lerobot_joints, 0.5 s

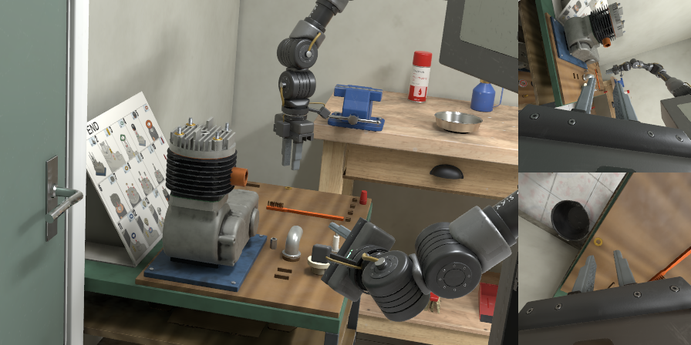R joints 64 81 -121 95 -34 -8 -94, 258 -598 887, -1 0 -100, -26 97 1, 30. L joints 55 45 -97 64 3 67 -69, 536 224 1031, 1 -100 -9, -53 -8 84, 30. Torso joints 933. Base. Camera 1110 1360 1542, -35 -89 -31, -94 34 8
{"right_j1.pos": 64.3, "right_j2.pos": 81.4, "right_j3.pos": -121.3, "right_j4.pos": 95.4, "right_j5.pos": -34.3, "right_j6.pos": -8.0, "right_j7.pos": -94.1, "right_grip.pos": 27, "left_j1.pos": 54.5, "left_j2.pos": 44.8, "left_j3.pos": -96.5, "left_j4.pos": 64.2, "left_j5.pos": 2.8, "left_j6.pos": 67.0, "left_j7.pos": -69.4, "left_grip.pos": 27, "t1.pos": 932.6, "forward.pos": 0.0, "left.pos": 0.0, "turn_left.pos": 0.0}

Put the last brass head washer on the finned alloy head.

{"right_j1.pos": 58.6, "right_j2.pos": 78.3, "right_j3.pos": -122.7, "right_j4.pos": 89.7, "right_j5.pos": -26.7, "right_j6.pos": -5.9, "right_j7.pos": -93.0, "right_grip.pos": 27, "left_j1.pos": 54.5, "left_j2.pos": 44.7, "left_j3.pos": -96.5, "left_j4.pos": 64.2, "left_j5.pos": 2.8, "left_j6.pos": 67.0, "left_j7.pos": -69.4, "left_grip.pos": 27, "t1.pos": 932.6, "forward.pos": 0.0, "left.pos": -0.1, "turn_left.pos": 0.0}
